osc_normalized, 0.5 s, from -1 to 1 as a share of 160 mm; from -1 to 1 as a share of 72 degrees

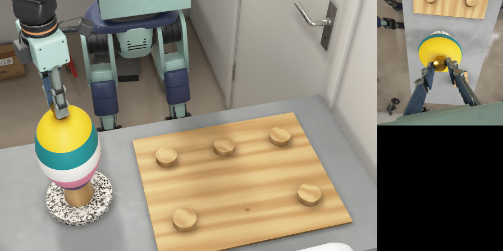R 605 -243 323, -1 -1 -100, 94 33 -1, 32. Base. Camera 1441 -178 1065, -68 17 -71, 24 97 0

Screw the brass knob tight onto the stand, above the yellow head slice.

[0.001, 0.004, 0.000, -0.006, -0.005, -0.619, 1.00, 0.000, 0.000, 0.000]
